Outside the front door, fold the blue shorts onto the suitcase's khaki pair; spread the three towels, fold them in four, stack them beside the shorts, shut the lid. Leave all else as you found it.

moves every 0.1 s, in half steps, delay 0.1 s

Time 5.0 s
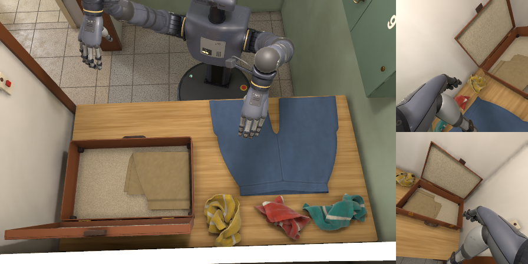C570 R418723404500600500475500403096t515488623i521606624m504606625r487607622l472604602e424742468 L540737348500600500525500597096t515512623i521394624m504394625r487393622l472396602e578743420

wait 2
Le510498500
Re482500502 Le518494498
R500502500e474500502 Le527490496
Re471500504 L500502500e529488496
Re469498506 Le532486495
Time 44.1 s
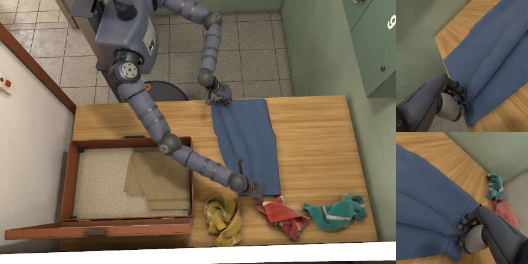C570 R556844308486599500599514502018t515531624i521563625m504565625r487563622l472565610e470795344 L526844415486599500401486501018t515469624i521436626m504436625r488437621l472435610e515793496

Rt500498500 Lt500502500i499497500m500498500
Ri500504500 Lt500499500i500501500
Rt500502500i500497500m500502500
R498500499i500495501m501501500 L497500501t500499500i500502500
R494500501m501501501 L494500501
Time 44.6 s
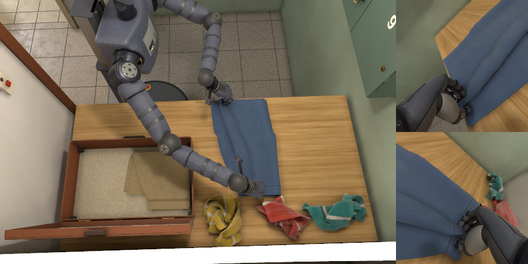C570 R556843308487599500599513502028t515527624i521570625m503569625r488567622l472569610e470795344 L526844415486599500401486501026t515473624i521433625m504433625r487433622l473431609e516793496

R488500499m501500501 L488500499
R484502499i500498500 L484502499m500500501
R481502499m500499500 L481502499m500501501
R483502500m500499500 L481502499
R483502500m499498500 L481502499
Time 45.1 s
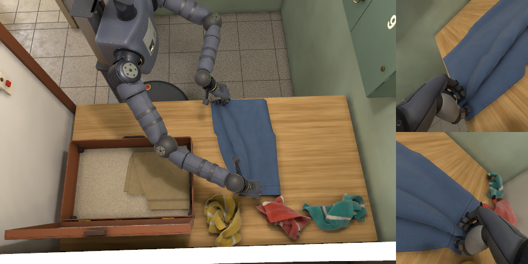C570 R553844308487599500599513502025t515527624i521567626m504568625r488567622l472569610e466797342 L522844415487599500401487501025t515473624i521434625m504433626r487433622l473431609e515794496

R481502499 L481502499i501500500
R481502499 L481502499
R481502499 L480502501
R481502499 L478502500
R481502499 L479502498m500500499
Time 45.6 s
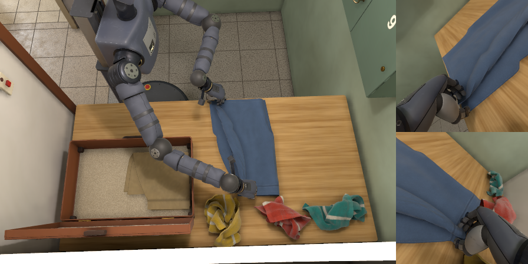C570 R548844308487599500599513502025t515527624i521566626m504567625r488567622l472569610e461799340 L517844415487599500401487501025t515473624i522433625m504434626r487433622l473431609e514796495

R481502499 L481502499e499498497
R481502499 L481502499
R481502499m501499500 L481502499i499501500
R481502499 L481502499
R483504500i500499499 L483502500i499502500
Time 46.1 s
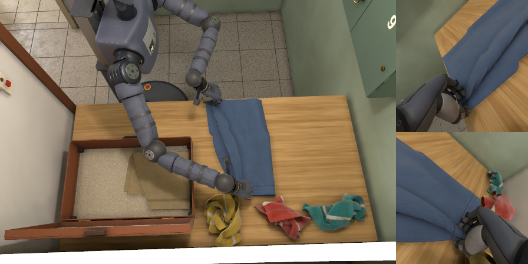C570 R543844308487599500599513502024t515527624i521566626m504566625r488567622l472569610e455800338 L512844415487599500401487501025t515473624i521433625m504434625r487433622l473431609e514796493

R487502501 L486502500m500500501
R493502500m500500501 Li500502500
L497502501
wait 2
Ri499500501
R498496499t500493500i499508501m499509500r500507500l500508500 L500496500t500506500i500494500m500493500r500493500l500494500
